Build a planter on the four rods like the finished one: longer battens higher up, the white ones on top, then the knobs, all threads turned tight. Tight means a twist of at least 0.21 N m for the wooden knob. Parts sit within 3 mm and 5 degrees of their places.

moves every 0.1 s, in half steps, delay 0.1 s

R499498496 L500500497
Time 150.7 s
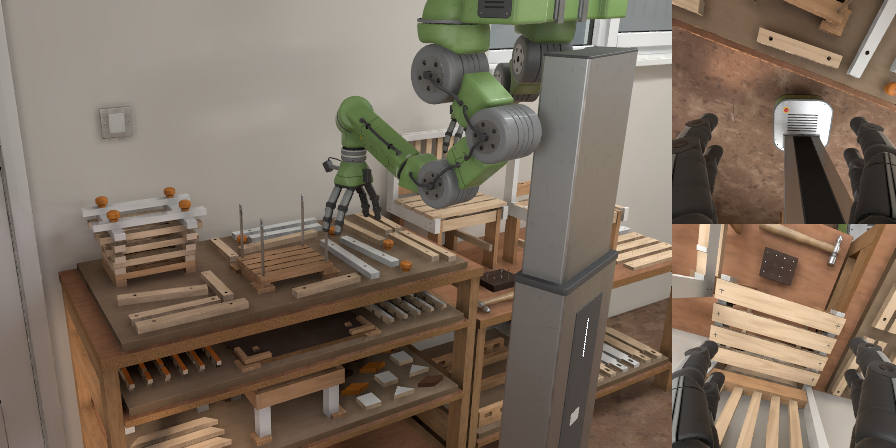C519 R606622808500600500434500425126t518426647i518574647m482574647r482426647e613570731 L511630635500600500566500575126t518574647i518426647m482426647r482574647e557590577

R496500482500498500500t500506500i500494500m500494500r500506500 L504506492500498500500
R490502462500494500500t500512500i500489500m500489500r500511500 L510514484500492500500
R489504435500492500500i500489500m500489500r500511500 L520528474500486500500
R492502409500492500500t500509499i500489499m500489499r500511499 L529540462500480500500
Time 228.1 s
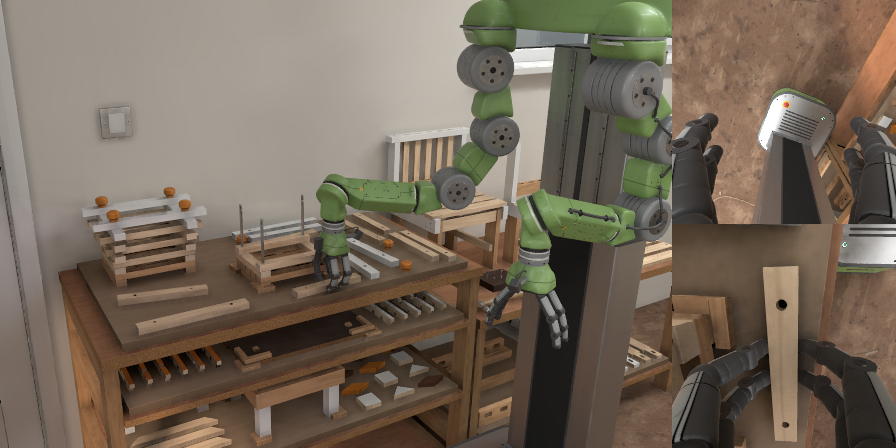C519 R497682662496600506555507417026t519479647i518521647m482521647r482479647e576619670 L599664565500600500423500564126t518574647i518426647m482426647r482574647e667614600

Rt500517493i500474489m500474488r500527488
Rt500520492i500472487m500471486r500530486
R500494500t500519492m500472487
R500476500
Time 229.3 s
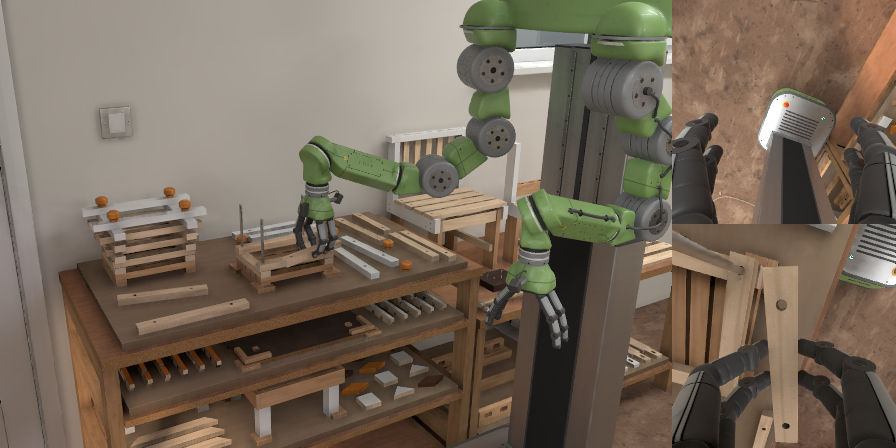C519 R485656658496600505575506434022t519481646i518519646m482519646r482481646e562609667 L599664565500600500423500564126t518574647i518426647m482426647r482574647e667614600

R450436498498464500500
R450438500500464500500
R450442502500464500500
R450450506500464500500
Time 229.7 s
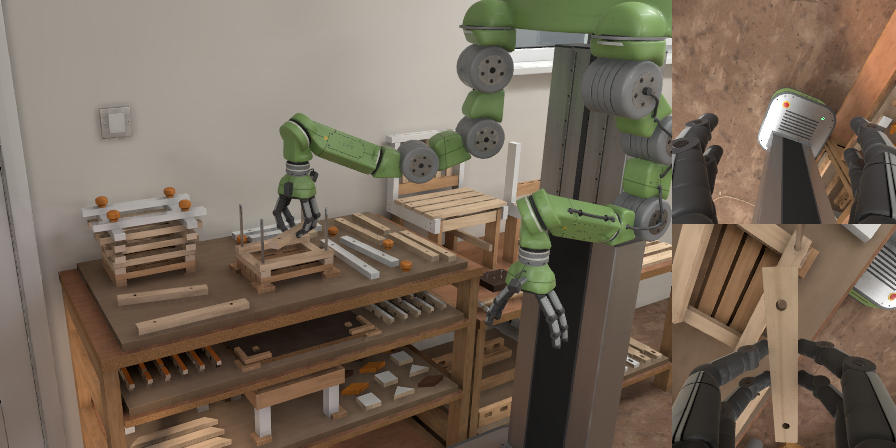C519 R475644657496600503589505454022t519481646i518519646m482519646r482481646e550600666 L599664565500600500423500564126t518574647i518426647m482426647r482574647e667614600

R452456508498464500500
R452462512498464502500
R453468514500464502500
R455476518500464502500
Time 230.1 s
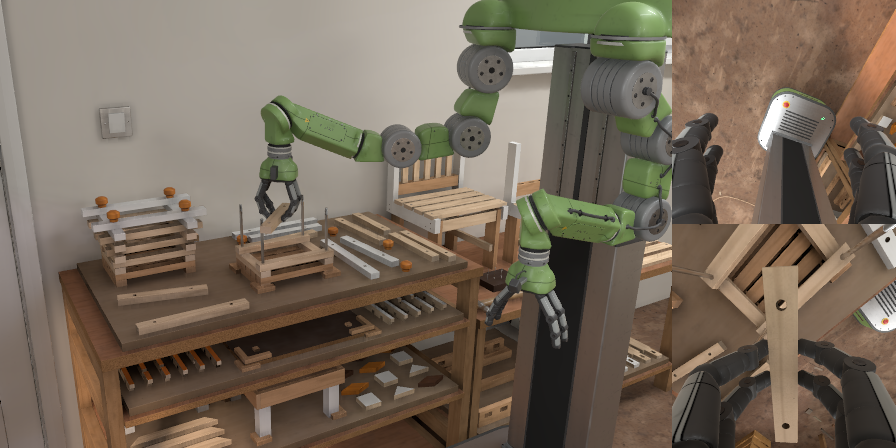C519 R462633659496600501598504483022t519481646i518519646m482519646r482481646e539590666 L599664565500600500423500564126t518574647i518426647m482426647r482574647e667614600

R455482520500464502500
R455490522500464502500
R455494524500464502500
R457498530498464502500
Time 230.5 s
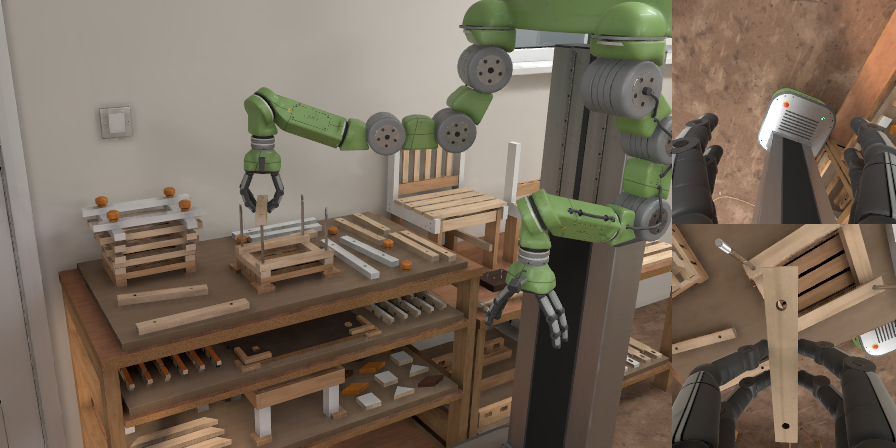C519 R453629663496600500600504507022t519481646i518519646m482519646r482481646e530583668 L599664565500600500423500564126t518574647i518426647m482426647r482574647e667614600

R457498532498464502500
R457500534500466504500
R459504534500466504500e465460517 Le498502500
R469506527500472502500
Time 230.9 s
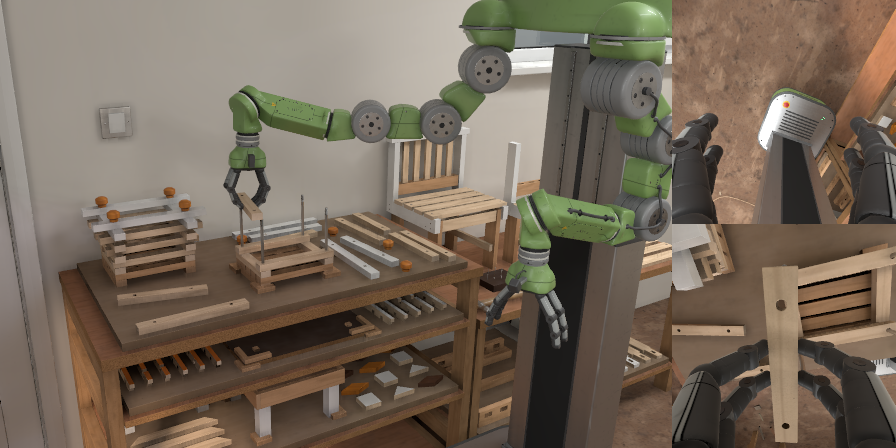C519 R441630670496600498593505537022t519481646i518519646m482519646r482481646e521576672 L599664565500600500423500564126t518574647i518426647m482426647r482574647e667614600

R479502521500480502500
R490500510
hold
R504498500500500502500
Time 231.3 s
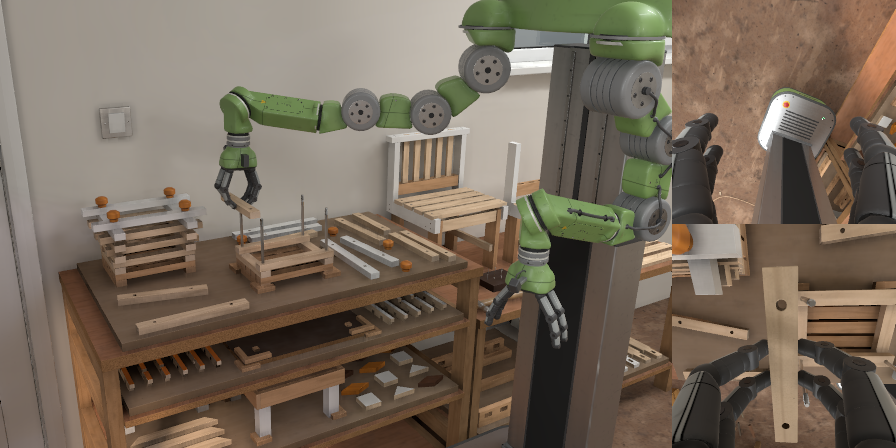C519 R436631674496600497586505551022t519481646i518519646m482519646r482481646e516569674 L599664565500600500423500564126t518574647i518426647m482426647r482574647e667614600

hold
R506498500
R514498505
R524500511
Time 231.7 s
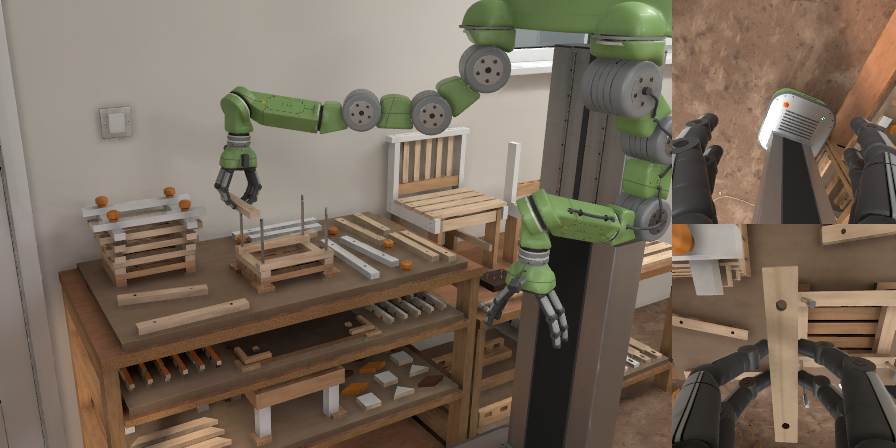C519 R436631675495600497586506551022t519481646i518519646m482519646r482481646e517570674 L599664565500600500423500564126t518574647i518426647m482426647r482574647e667614600

R531500513502502500500
R529500513
R522502509500502500500
R514502503
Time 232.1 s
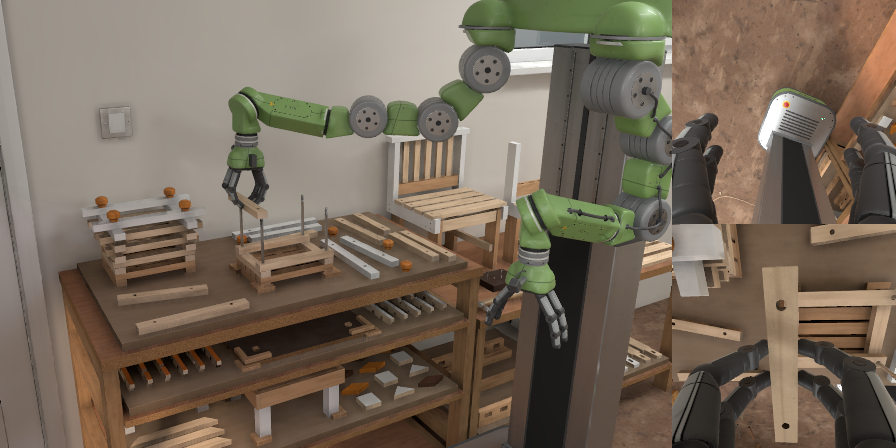C519 R441631677495600498586506550022t519481646i518519646m482519646r482481646e522575675 L599664565500600500423500564126t518574647i518426647m482426647r482574647e667614600

R506506500
R502510500
R502512500
R504510500
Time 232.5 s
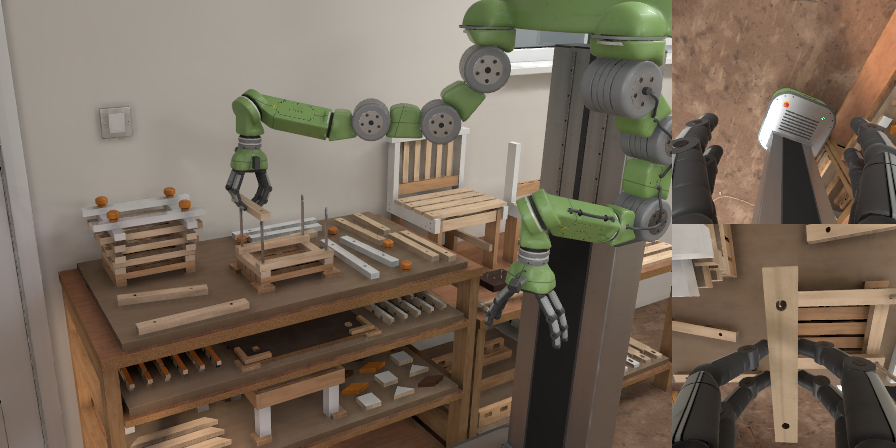C519 R442633678495600497587506550022t519481646i518519646m482519646r482481646e523576675 L599664565500600500423500564126t518574647i518426647m482426647r482574647e667614600

R504510500
R504514500
hold
hold
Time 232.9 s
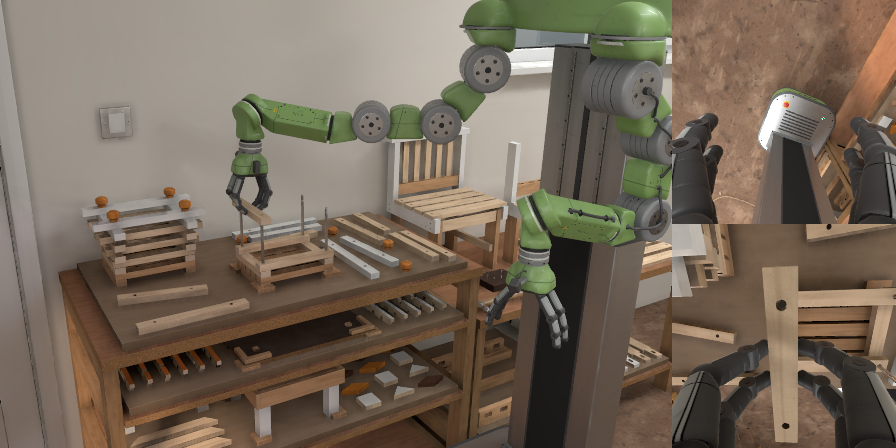C519 R443636678495600497587506549022t519481646i518519646m482519646r482481646e523578675 L599664565500600500423500564126t518574647i518426647m482426647r482574647e667614600

hold
R504498500
R504500500
R502512500
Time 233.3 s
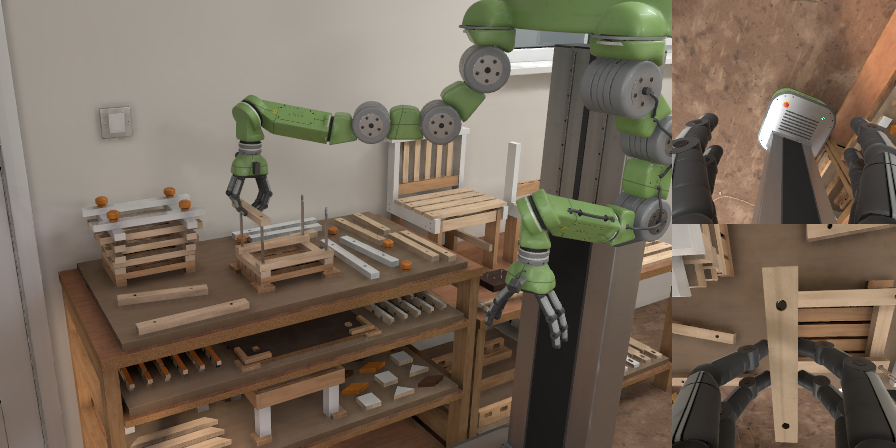C519 R443637678495600497587506550022t519481646i518519646m482519646r482481646e523578675 L599664565500600500423500564126t518574647i518426647m482426647r482574647e667614600

R502526500
R502536500
R502538500
R502538500
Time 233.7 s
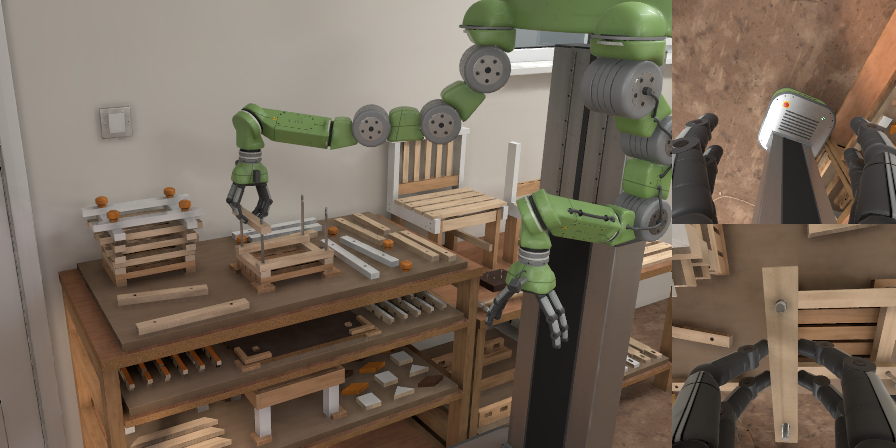C519 R443642678495600497587506550022t519481646i518519646m482519646r482481646e523580675 L599664565500600500423500564126t518574647i518426647m482426647r482574647e667614600

R504538500
R504538500
R504538500500500502500
R502538500
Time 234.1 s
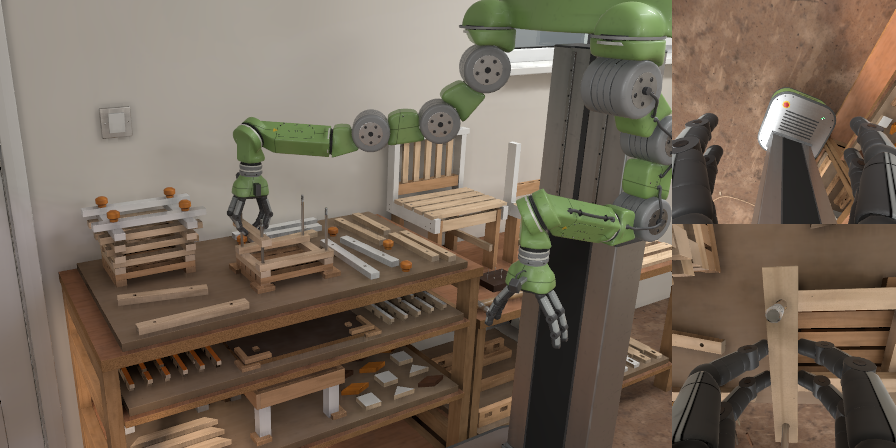C519 R443651678495600498587506549022t519481646i518519646m482519646r482481646e523583675 L599664565500600500423500564126t518574647i518426647m482426647r482574647e667614600

R504538500
R502536498
R502536498
R504528500
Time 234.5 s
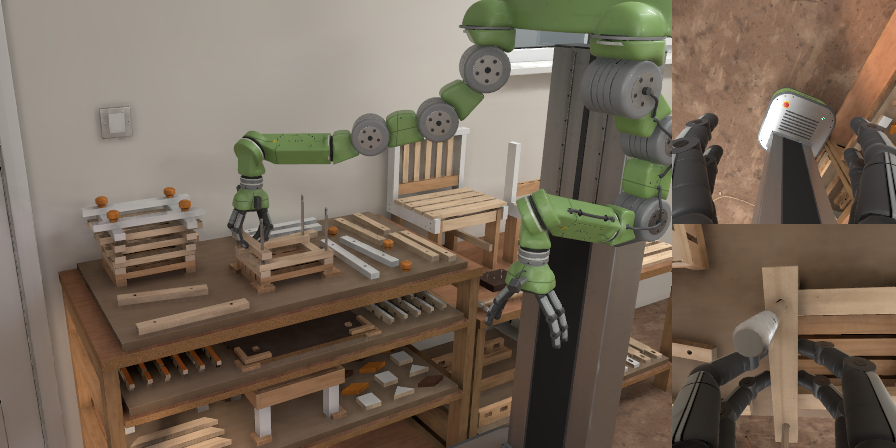C519 R442659678494600498587506550022t519481646i518519646m482519646r482481646e522586675 L599664565500600500423500564126t518574647i518426647m482426647r482574647e667614600

R504518500
hold
hold
hold
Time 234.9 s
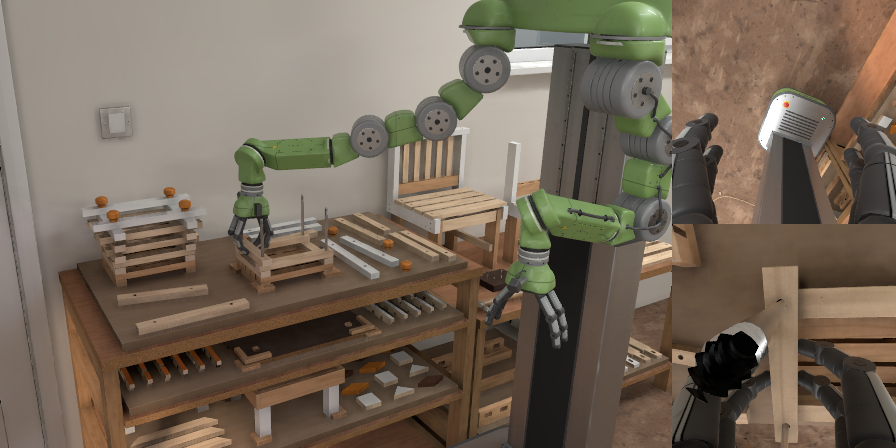C519 R443664678494600497587506550022t519481646i518519646m482519646r482481646e522587675 L599664565500600500423500564126t518574647i518426647m482426647r482574647e667614600

R502498500
hold
Rt500514495i500479492m500478492r500522491
Rt500505499i500493498m500492498r500508498
Rt500499500i500501500m500501500r500499500
Rt500499500i500501500m500501500r500499500
Rt500498500i500501500m500502500r500499500
Rt500498500i500502500m500502500r500498500
Rt500496500i500504500m500503500r500497500
Rr500497500
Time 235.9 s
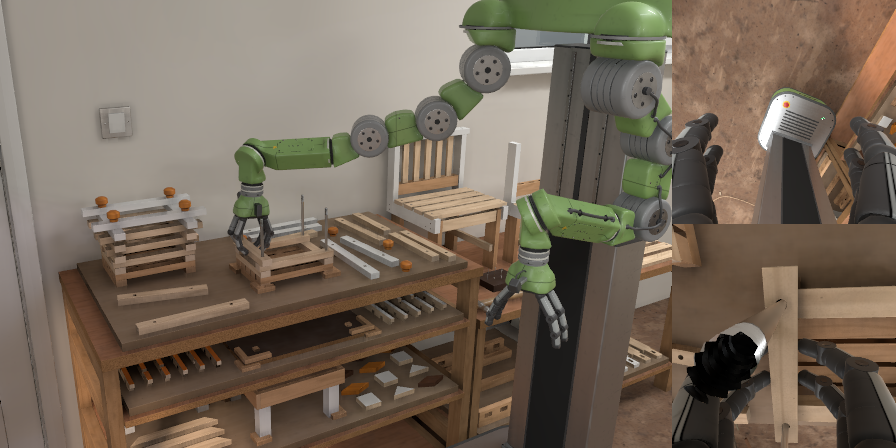C519 R443664678494600497587506550028t519478646i518521646m482522646r482479647e522587676 L599664565500600500423500564126t518574647i518426647m482426647r482574647e667614600

Rt500498500i500503500m500503500r500496500
Rt500499500i500502500
R504494498t500499500m500502500
R504472500i500501500
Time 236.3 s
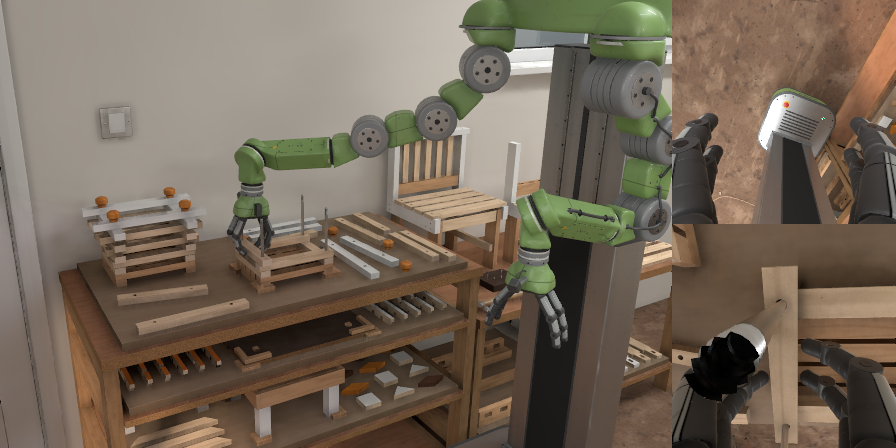C519 R443664678494600497587506550034t519475646i518525646m482525646r482475647e522587676 L599664565500600500423500564126t518574647i518426647m482426647r482574647e667614600

R504446502500502500500
R508418508500508500500
R517400515500512498500
R525396525500520498500
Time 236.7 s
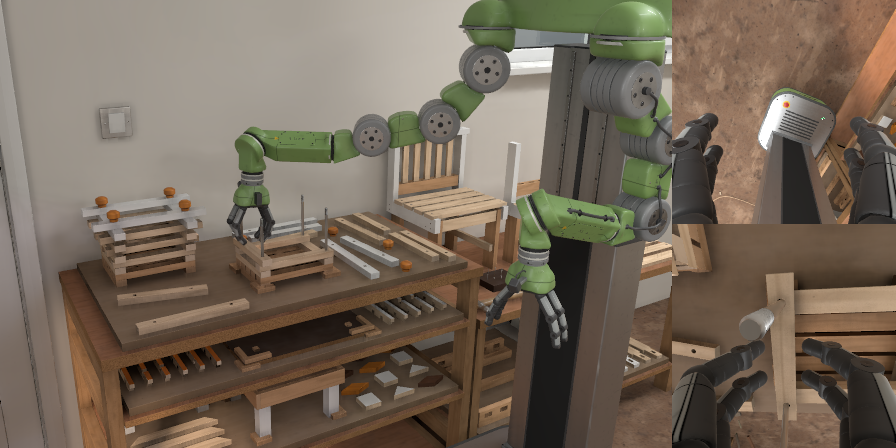C519 R443657678494600497587506548036t519474646i518526646m482526647r482474647e524586676 L599664565500600500423500564126t518574647i518426647m482426647r482574647e667614600

R529408533500528498500
R536432537498534498500
R538456540498536496500
R540476544498538496500
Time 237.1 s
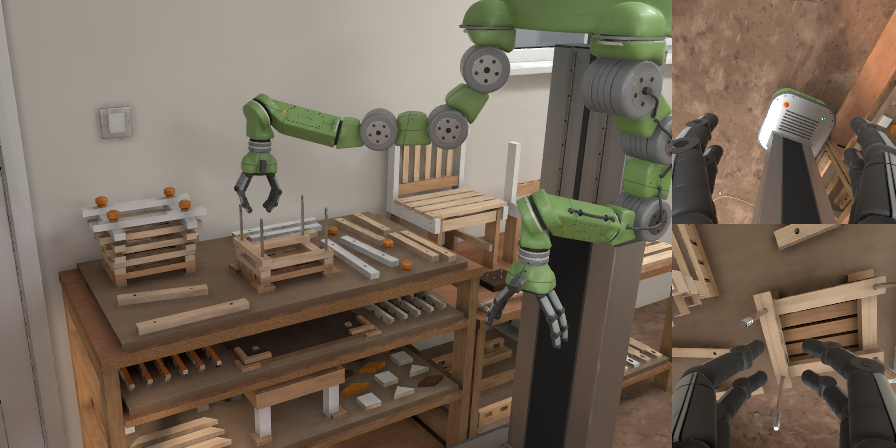C519 R449635685493600498595507530036t519474646i518526646m482526647r482474647e529583678 L599664565500600500423500564126t518574647i518426647m482426647r482574647e667614600

R540486546498538496500
R542492546498538496500
R542492544500538498500
R542494544500538498500
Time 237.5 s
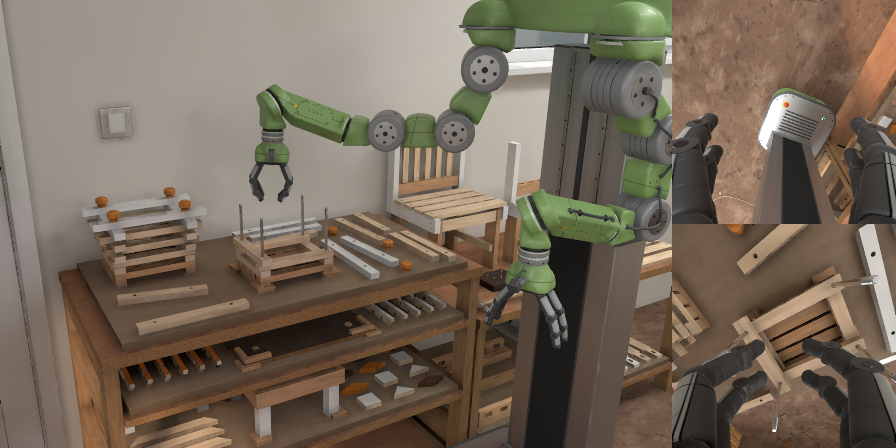C519 R457632695495600498600505502036t519474646i518526646m482526647r482474647e534585683 L599664565500600500423500564126t518574647i518426647m482426647r482574647e667615600

R540494544500538498500
R540494544498538498500
R540494542498538498500
R540496542500538498500
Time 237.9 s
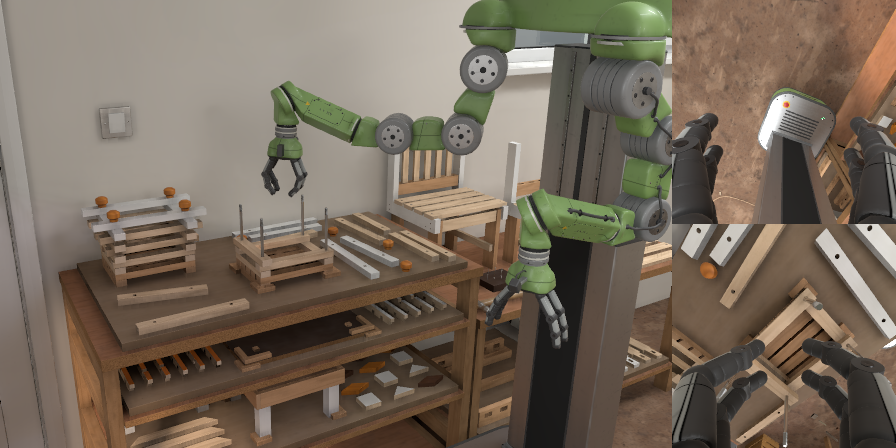C519 R465631705495600498596504473036t519474646i518526646m482526647r482474647e540587686 L599664565500600500423500564126t518574647i518426647m482426647r482574647e667615600

R540498544500538496500
R540498544498538498500
R542502544498538498500
R542506542500538498500
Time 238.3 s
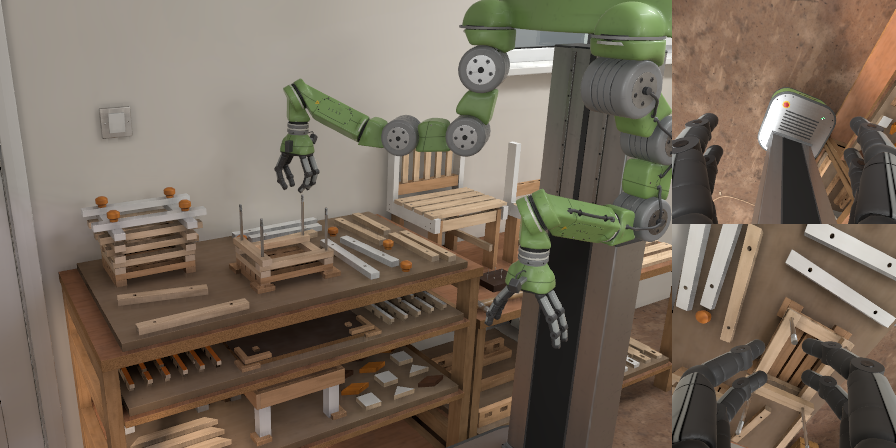C519 R472630713496600498586503450036t519474646i518526646m482526647r482474647e545589689 L599664565500600500423500564126t518574647i518426647m482426647r482574647e667615600

R540508542500538498500
R540514544500538498500
R540518544500538498500
R540520542500538498500
